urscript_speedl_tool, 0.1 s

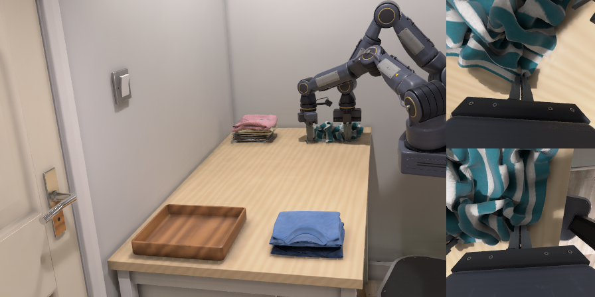R 473 620 2106, 0 100 -1, 96 0 -27, 2. L 319 620 2138, 0 100 0, 7 0 -100, 3. Base. Camera 634, -2 28 96, 100 8 0

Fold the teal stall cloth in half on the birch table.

speedl(in_tool([-0.010, 0.000, -0.030, 0.00, 0.00, 0.00]), a=5) # right
rq_move(251) # right
speedl(in_tool([-0.012, 0.008, -0.039, 0.00, 0.00, 0.00]), a=5) # left
rq_move(250) # left
set_base([0.000, 0.000, 0.00])
